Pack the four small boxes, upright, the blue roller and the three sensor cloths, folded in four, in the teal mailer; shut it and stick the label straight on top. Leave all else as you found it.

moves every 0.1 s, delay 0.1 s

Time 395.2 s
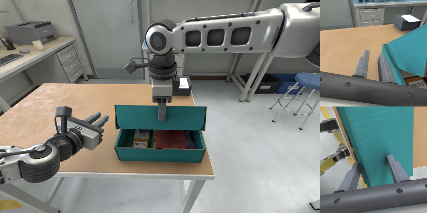C540 R503573331500600502502498600055e569511303 L451584339523531592592523469019e378540261 E500540

R501507496504500500500 L499499502490510510500e497482496
R501508496505500500500 L499499502489510511497
R501509496505500499500 L498498503489510511500
R501509496505500499500 L498499502490510510500e501488500
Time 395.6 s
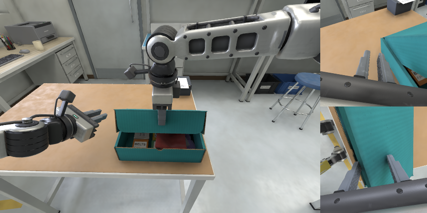C540 R503575329499600509502491600055e571510302 L450584340530547583583530453016e376532259 E500540

R501509496505500499500 L498499502490510510500
R501509497505500500500 L498498502490510510500e503487504
R501509497505500500500 L498498501490510510500e504489506
R501509497505500499500 L497499500490510511495e504490507
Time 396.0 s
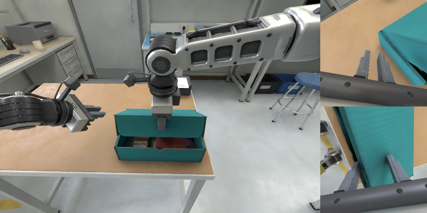C540 R503578327500598518502482598055e572509302 L449582341534565568568533435016e377525259 E500540

R501509497506500499500 L497500499490510511500e504491508
R501509497506500500500 L497500497489510510497
R501508498505500500500 L497500496489510510500e505492509
R501508498505500499500 L497500496490510510500
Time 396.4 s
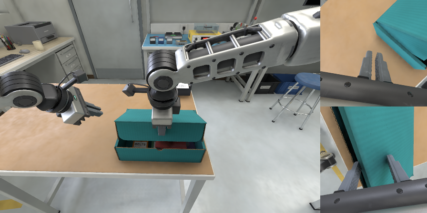C540 R503582326500596527502473596055e572509302 L448582340532579552552531420008e379521263 E500540

R501508498504500499500 L496500496490510510500
R501506499503500500500 L496499496490511510500
R501505500502500500500 L496499496490511511500
R501504500501500499500 L496498496490510511497
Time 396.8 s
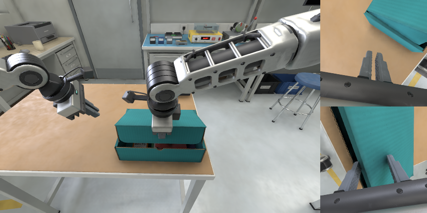C540 R503584325500594533502467594055e571509302 L446582338527589536536526410008e382518268 E500540

L495498497490510510500
L495498497491509509500
L496499497492507508497
L498499498494506506500
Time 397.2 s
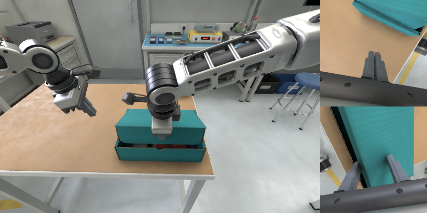C540 R503585325500594534501466594055e570509302 L444581336515597517516515402000e387514274 E500540

hold
L499500500
L499500500500500501500
hold
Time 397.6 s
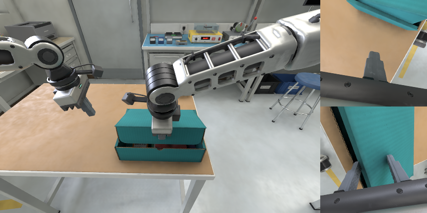C540 R503585325500594534501466594055e570509302 L443580336512598513512512401000e389513276 E500540

L501500501500500500500
R500502501500500500500
R500504500502500500500
R500507499504500500500 L500501500
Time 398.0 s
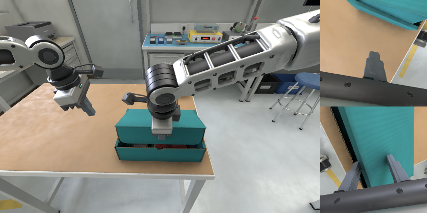C540 R503585325500594535501465594055e570509302 L443580336512598513512512401000e389513276 E500540

R501509498505500499500
R501510498506500499500e493499501
R501510499506500499500
R500510499506500500500
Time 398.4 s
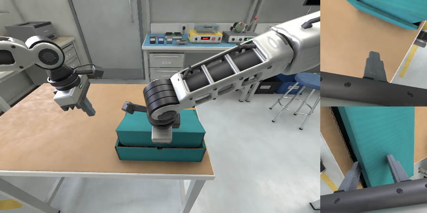C540 R503588324501591542501458591055e569509302 L443580336512598513512512401000e389513276 E500540

R500510499506500500500
R500508498504500500505
R500505498497500500500
R500502496489500500508
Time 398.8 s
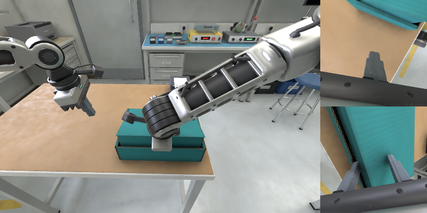C540 R503592323501587549501451587061e566510303 L443581336512598513512512401000e389513276 E500540

R500501496486500500500
R500502495485500501506
R499502494484500501500
R499503494484500500503
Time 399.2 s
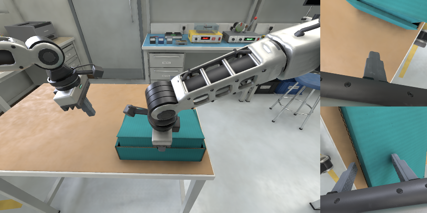C540 R503592321500595530502470595072e569512303 L443581336512598513512512401000e389513276 E500540

R500504495485500500500e503506501
R500504496486500501500
R500504497488500500500
R500505498490500500500
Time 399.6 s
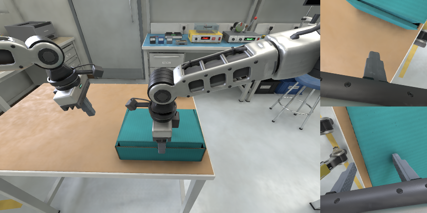C540 R503593319500600509502491600075e570515304 L443580336512598513512512401000e389513276 E500540

R500506499493500500500
R500506500496500500500
R500505500
R500504500
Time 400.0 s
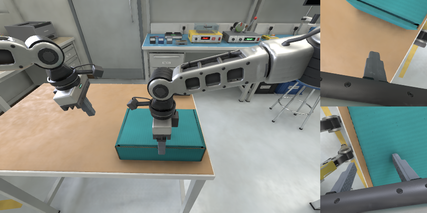C540 R503595319500600500502500600075e570519305 L443580336512598513512512401000e389513276 E500540

R500503500
hold
R500502500
hold
hold
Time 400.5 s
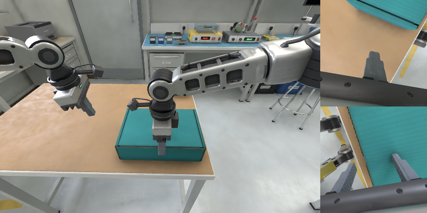C540 R503596319500600500502500600075e570519305 L443580336512598513512512401000e389513276 E500540

R500503500
R500504500
hold
hold
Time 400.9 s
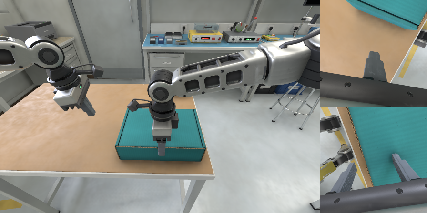C540 R503597319500600500502500600075e570520305 L443580336512598513512512401000e389513276 E500540

hold
R500503500
R500504500
hold
hold
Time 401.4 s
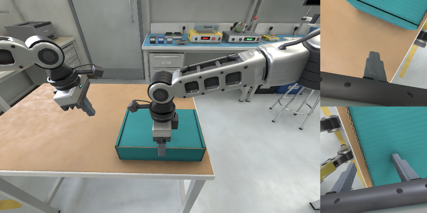C540 R503598319500600500502500600075e570520305 L443580336512598513512512401000e389513276 E500540

hold
R500499500
R500497500
R500494500
R500491500
R500490500
